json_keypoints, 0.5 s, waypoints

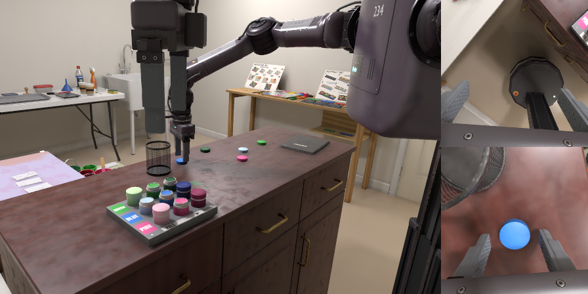R 570 -431 30, 0 0 -100, 57 -82 0, 60. L 450 244 342, 0 0 -100, 0 -100 0, 110. Base. Camera 355 632 429, 7 -95 -32, -100 -8 3
{"right": {"points": [570.0, -431.3, 150.0, 547.7, -398.2, 29.9, 593.2, -463.8, 30.0]}, "left": {"points": [450.2, 244.0, 462.0, 450.1, 179.1, 342.0, 450.1, 309.1, 342.1]}, "base": [0.0, 0.0, 0.000]}

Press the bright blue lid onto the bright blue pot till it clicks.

{"right": {"points": [569.9, -431.5, 135.3, 558.9, -414.8, 15.3, 581.7, -447.5, 15.3]}, "left": {"points": [450.7, 244.0, 461.9, 450.4, 179.0, 341.9, 450.3, 309.0, 341.9]}}
